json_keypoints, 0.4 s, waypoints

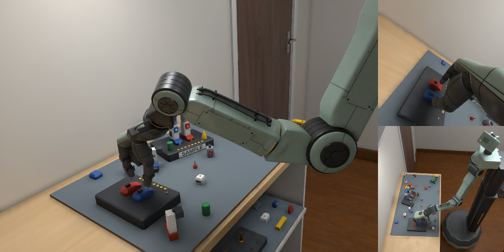R 576 299 94, 5 1 -100, 99 -9 5, 27, tips 19 24 148, 19 89 150, 8 52 90, -13 48 79. Base. Camera 34 723 476, 60 -71 -36, -78 -62 -8
{"arm": {"points": [570.0, 297.4, 214.3, 552.0, 300.9, 93.4, 599.2, 296.5, 95.5], "thumb": [19.3, 23.9, 148.3], "index": [19.3, 88.8, 150.0], "middle": [8.3, 52.0, 89.5], "ring": [-13.3, 48.4, 79.2]}, "base": [0.0, 0.0, 0.000]}

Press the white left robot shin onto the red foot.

{"arm": {"points": [612.5, 265.4, 225.0, 595.4, 286.5, 104.2, 647.6, 256.0, 106.6], "thumb": [19.3, 14.6, 148.3], "index": [19.4, 97.1, 150.0], "middle": [7.5, 52.2, 89.1], "ring": [-13.4, 49.0, 79.2]}, "base": [0.0, 0.0, -0.001]}
